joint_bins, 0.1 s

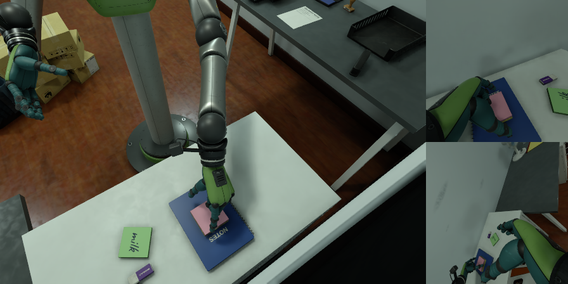R joints 14 27 -9 136 17 -77 122, 535 -184 289, 68 70 -21, 60 -70 -40, 96, tips 15 -12 123, 21 106 124, 4 106 125, -13 107 122, -28 104 102. L joints 60 5 -36 35 28 -45 44, 812 114 64, 14 -39 -91, -95 -32 -1, 64, tips 15 7 124, 15 -101 125, 6 -44 73, -10 -40 63, -22 -39 58. Camera 1031 86 714, -54 14 -83, 23 97 1

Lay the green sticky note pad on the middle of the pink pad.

128 128 128 128 128 128 128 255 128 128 128 128 128 128 128 128 128 128 128 128 128 128 128 126 124 126 134 125 123 129 171 128 128 128 128 128 128 128 128 128 128 128 128 128 128 128
